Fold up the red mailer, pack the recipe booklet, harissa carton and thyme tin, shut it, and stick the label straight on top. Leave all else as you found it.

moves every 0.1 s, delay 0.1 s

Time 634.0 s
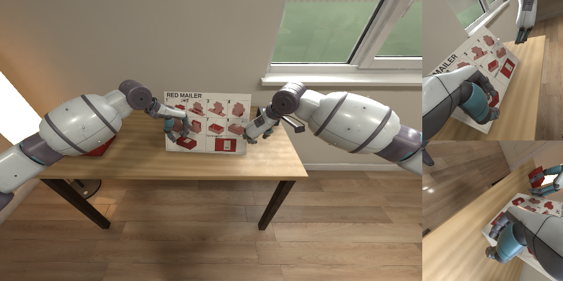C543 R555623386534582546409541494025t522535653i530581654m506581654e640572290 L464620384502600492429496429030t521468653i530417654m505417654e366583291 E500543

R516504519508488487500
R516505519508488487500
R516505519508488487500e499495503
R516505520507488487500e500494502
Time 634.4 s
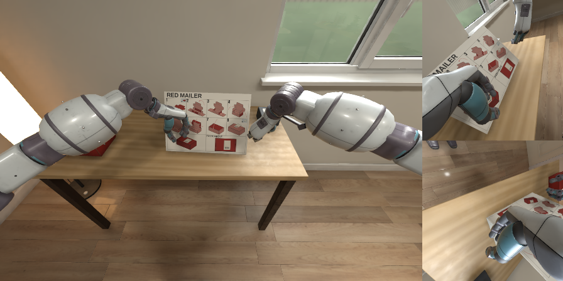C543 R562624395538570561420558484025t521535653i530581654m506581654e639571292 L464620384502600492429496429030t521468653i530417654m505417654e366583291 E500543

R517504520507488488500
R516504519508488488500
R517505519508487487500
R517504520508487487500
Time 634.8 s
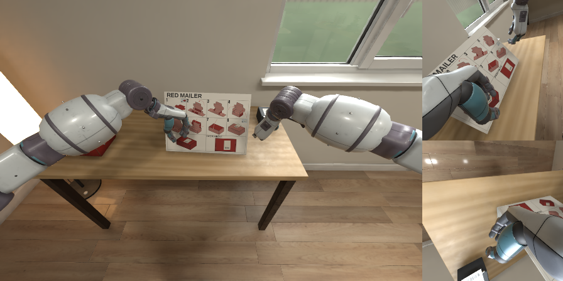C543 R568626404537555574435573478025t522535653i530581654m506581654e639569292 L464620384502600492429496429030t521468653i530417654m505417654e366584291 E500543

R518505520508488488500
R518505519508488488500
R518505519507488487500
R517506519507488487500
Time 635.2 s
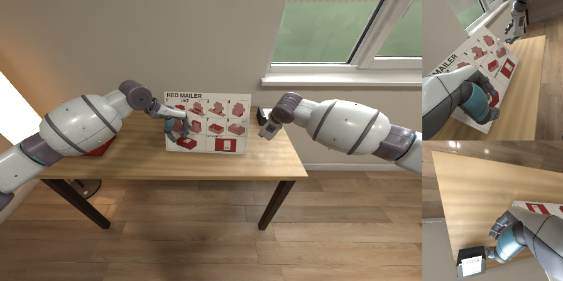C543 R575627413531540586453585477025t522535653i530581654m506581654e640569291 L464620384502600492429496429030t521468653i530417654m505417654e366584291 E500543

R518507520508488488500
R518510520508488488500
R519512520508488488500
R518516519507488488500
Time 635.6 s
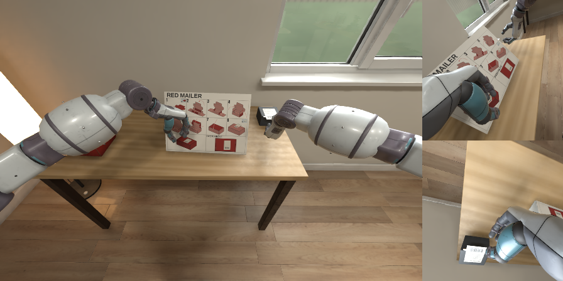C543 R582629422521526594473594480025t522535653i530581654m506581654e641570291 L464620384502600492429496429030t521468653i530417654m505417654e366584291 E500543

R519520519507488488500
R518522519507488488500
R517523517507489489500
R510515511505493493500
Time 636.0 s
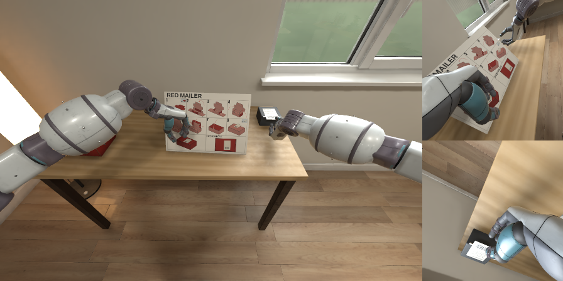C543 R589636430507513599493599487025t522535653i530581654m506581654e640572290 L464620384502600492429496429030t521468653i530417654m505417654e366584291 E500543

hold
hold
R500500499
hold
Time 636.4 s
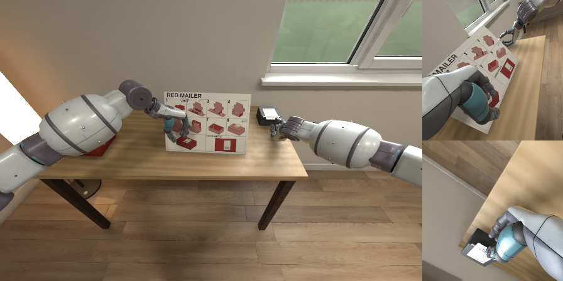C543 R591640433501509600500600491025t522535653i530581654m506581654e640574290 L464620384502600492429496429030t521468653i530417654m505417654e366584291 E500543

hold
R501501501
R502501501
hold
hold
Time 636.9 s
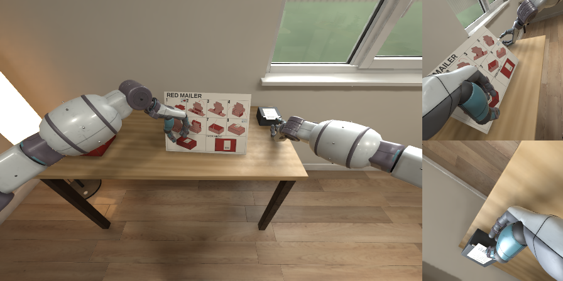C543 R592640434502509600500600491025t522535653i530581654m506581654e640574290 L464620384502600492429496429030t521468653i530417654m505417654e366584291 E500543

hold
R496502509e494497508
R493504517e487500515
R493503520
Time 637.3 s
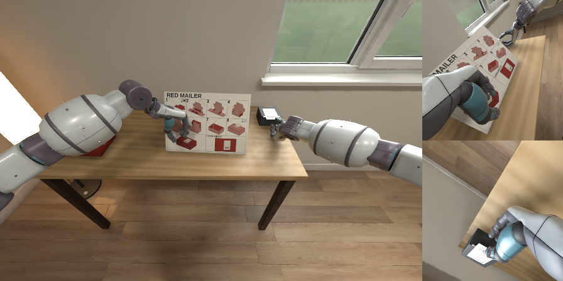C543 R591640436502509600500600491025t522535653i530581654m506581654e639574291 L464620384502600492429496429030t521468653i530417654m505417654e366583291 E500543

R497502517
R499500515
R501500513
R500500508
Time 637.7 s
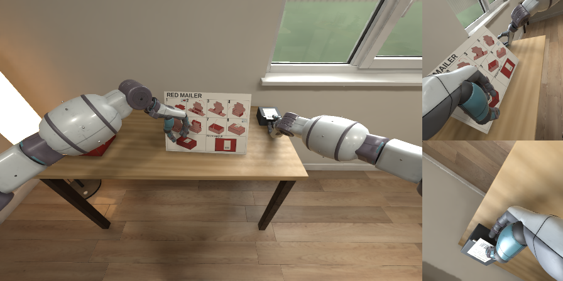C543 R590641443502509600500600491025t522535653i530581654m506581654e633574296 L464620384502600492429496429030t521468653i530417654m505417654e366583291 E500543

hold
hold
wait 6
Rt500504500i500498500m500497500
Rt500506500i500496500m500496500
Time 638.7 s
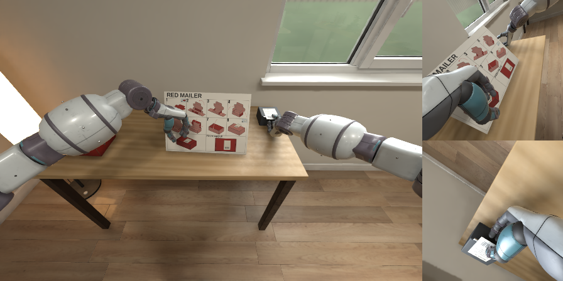C543 R590641444502509600500600491025t522535653i530581654m506581654e632574298 L464620384502600492429496429030t521468653i530417654m505417654e366583291 E500543

Rm500496500
Rt500505500i500496500m500495500
Rt500505500i500496500m500496500
Rt500505500i500496500m500495500
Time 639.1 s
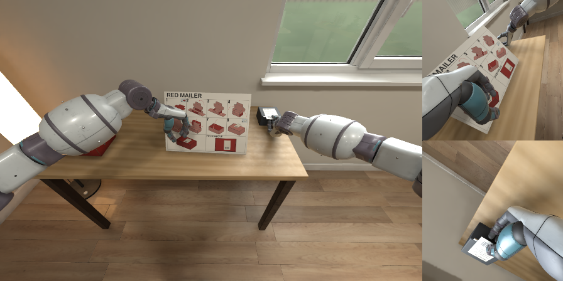C543 R590641444502509600500600491015t522541653i530577654m506576654e632574298 L464620384502600492429496429030t521468653i530417654m505417654e366583291 E500543

Rt500499499i500496500m500495500
Rt500498499i500496500m500495500
R500501500i500496500m500495500
Ri500496500m500495500
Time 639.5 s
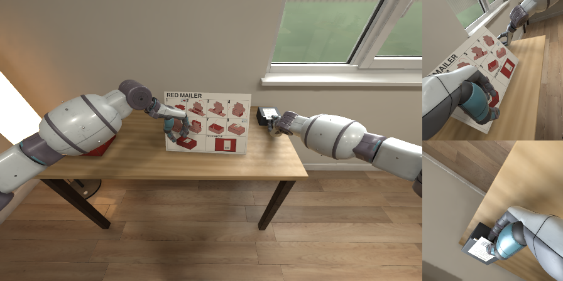C543 R590641444502509600500600491009t522542653i530572654m506570654e632574298 L464620384502600492429496429030t521468653i530417654m505417654e366583291 E500543

Ri500496500m500496500
Ri500495500
Rt500501500i500499500
Rt500507499i500497499m500498499
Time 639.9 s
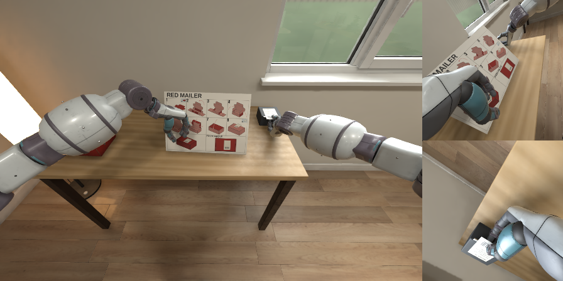C543 R590641444502509600500600491005t522541653i530567655m506565654e632574298 L464620384502600492429496429030t521468653i530417654m505417654e366583291 E500543

Rt500503500i500498500m500499500
Ri500499500
Rt501507498i500496498m500498499
Rt501514496i500492497m500496498
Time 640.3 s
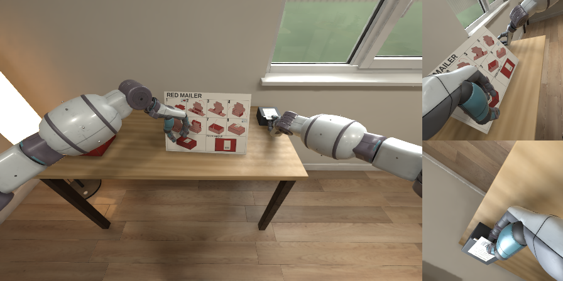C543 R590641444502509600500600491001t522543653i530565654m506564654e632574298 L464620384502600492429496429030t521468653i530417654m505417654e366583291 E500543

Rt502516494i500492496m500496497
Rt501516495i499492497m500496498
hold
R500501497
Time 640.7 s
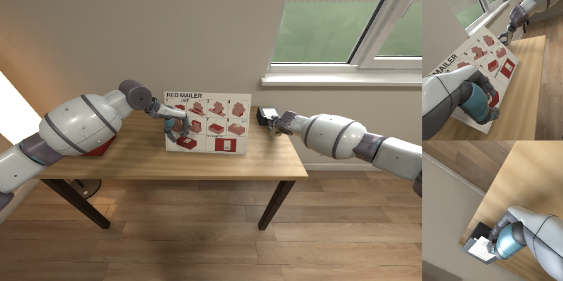C543 R590641444502509600500600492000t522545652i530561653m506562653e632574298 L464620384502600492429496429030t521468653i530417654m505417654e366583291 E500543

R500501492m501496499
R500498486i500492497
R499494478i500490496m501494498
R499484472
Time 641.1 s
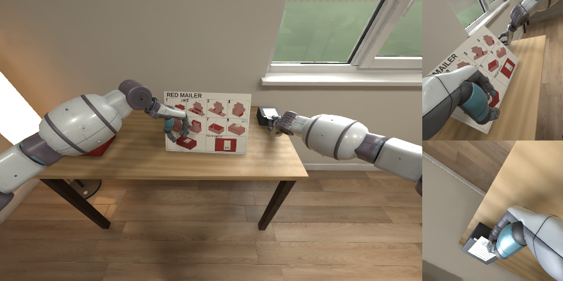C544 R590640442502509600500600491000t522547652i529563654m506563654e633573296 L464620384502600492429496429030t521468653i530417654m505417654e366583290 E500543

R500470476
R498461482
R494457487
R488453491499500500500
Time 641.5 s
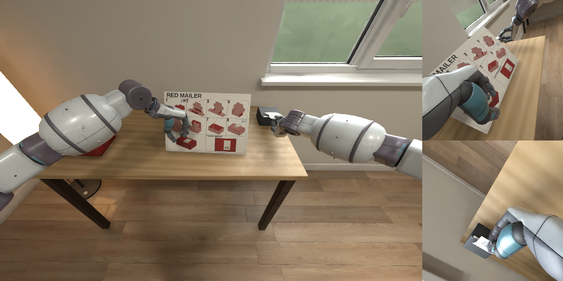C543 R589630433502509600500600491000t522546652i530562654m506562655e641569290 L464620385502600492429496429030t521468653i530417654m505417654e366584291 E500543

R480451493
R475450494498500500500
R473451495e496478511
R473451496498501500500
